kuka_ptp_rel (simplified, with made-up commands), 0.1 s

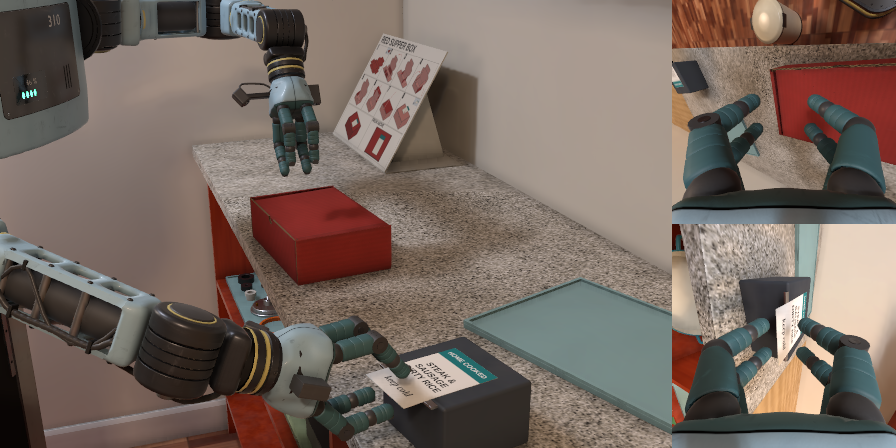R joints 51 45 -56 43 139 -46 -89, 681 -339 964, 68 60 -42, 31 28 91, 29, tips 19 -23 131, 19 23 131, -19 22 131, -19 -23 131. L joints 84 66 -86 121 90 -62 -7, 456 152 1056, 22 -41 -89, -43 78 -46, 48, tips 18 32 131, 19 -32 131, -19 -33 131, -19 32 131. Torso joints 782. Base. Camera 825 -1053 1389, -24 91 -33, 97 24 -3

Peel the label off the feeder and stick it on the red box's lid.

R: PTP_REL {A1 -0.05, A2 -0.09, A3 0.07, A4 -0.08, A5 -0.02, A6 0.00, A7 -0.07}
R: GRIP(29.3)
L: GRIP(48.4)
